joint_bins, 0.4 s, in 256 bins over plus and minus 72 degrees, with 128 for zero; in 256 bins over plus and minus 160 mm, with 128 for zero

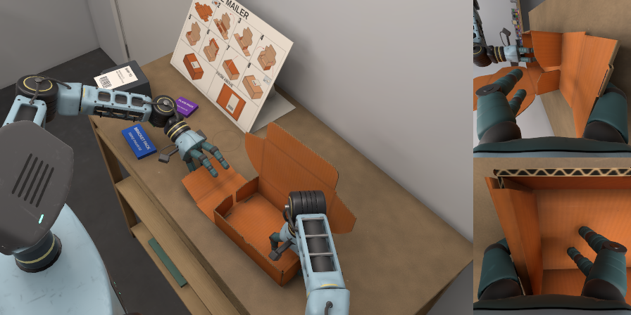R joints 86 34 -96 89 -93 80 140, 507 -124 15, 1 3 -100, -9 100 3, 66, tips 19 -35 131, 19 47 131, -19 33 130, -19 -35 131. L joints 70 66 -93 93 -23 51 81, 480 158 61, 9 -92 -38, -4 38 -92, 90, tips 18 55 131, 19 -51 131, -19 -51 131, -19 54 131. Torso joints 677. Base. Camera 83 -454 1018, 39 50 -77, 79 -61 0

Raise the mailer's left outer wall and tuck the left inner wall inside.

128 128 128 128 128 128 128 173 128 115 129 128 150 129 128 146 125 128 107 130 120 125 136 127 145 131 116 214 128 127 128 128 128 128 128 128 128 128 128 128 128 128 128 128
